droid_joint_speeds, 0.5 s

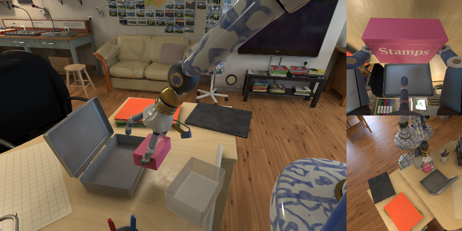R joints -79 31 -1 106 8 14 -70, 169 561 153, 7 48 -88, -79 56 24, 113, tips 0 -69 147, 59 35 147, -48 28 149. Torso joints 516. Camera -276 375 524, 84 18 -51, 21 -98 0

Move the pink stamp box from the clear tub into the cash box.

[0.16, 0.60, 0.16, -0.97, -0.01, 0.40, -0.31, 0.31, -0.002, 0.001, 0.000, 0.000, 0.000, 0.000, 0.000, 0.000, 0.000, 0.003]
